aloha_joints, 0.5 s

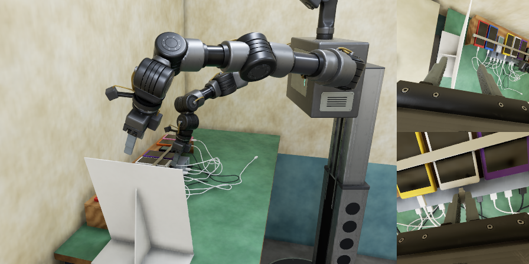R joints 70 -6 -88 42 -68 -31 148, 648 -33 113, 29 -8 -95, -28 -96 0, 11. L joints 106 32 -142 21 -53 68 91, 711 516 424, 33 -36 -87, -27 -92 28, 60. Torso joints 922. Base. Camera 543 1330 732, 0 -94 -33, -100 0 0
[1.846, 0.556, -2.475, 0.364, -0.919, 1.186, 1.590, 0.54, 1.226, -0.103, -1.536, 0.729, -1.183, -0.545, 2.582, 0.10, 0.922, 0.000, 0.000, 0.000]

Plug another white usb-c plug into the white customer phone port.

[1.838, 0.549, -2.492, 0.353, -0.890, 1.203, 1.616, 0.54, 1.236, -0.137, -1.545, 0.605, -1.140, -0.497, 2.492, 0.00, 0.922, 0.000, 0.000, 0.000]
